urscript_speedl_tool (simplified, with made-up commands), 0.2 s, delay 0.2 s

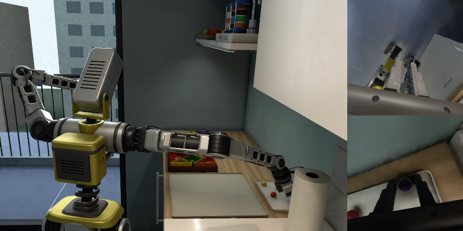R 537 672 1081, 53 85 1, -8 7 -99, 36. L -430 477 1423, 0 100 0, 97 0 24, 14. Base. Camera 697, 1 27 96, 100 -2 0

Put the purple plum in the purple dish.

right: speedl(in_tool([0.000, 0.000, 0.000, 0.00, 0.00, 0.00]), a=5)
right: rq_move(187)
left: speedl(in_tool([0.000, 0.000, 0.000, 0.00, 0.00, 0.00]), a=5)
left: rq_move(223)
set_base([0.000, 0.000, 0.00])
